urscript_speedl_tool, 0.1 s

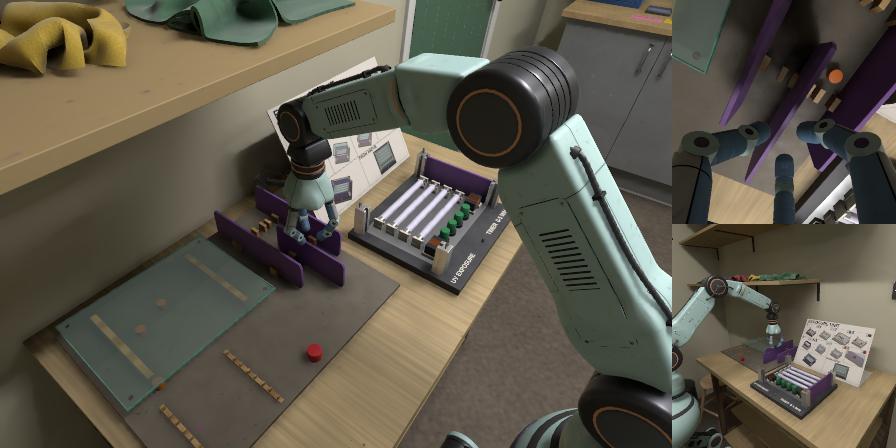R -45 583 636, -1 100 0, 63 1 77, 28, tips 0 -22 146, 19 11 146, -19 11 146. Base. Camera 690, 1 66 75, 100 -2 0

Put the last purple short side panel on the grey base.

speedl(in_tool([0.003, 0.001, 0.068, 0.00, 0.00, 0.00]), a=5)
rq_move(205)
set_thumb([0.000, 0.000, 0.000])
set_index([0.000, 0.000, 0.000])
set_middle([0.000, 0.000, 0.000])
set_base([0.000, 0.000, 0.00])
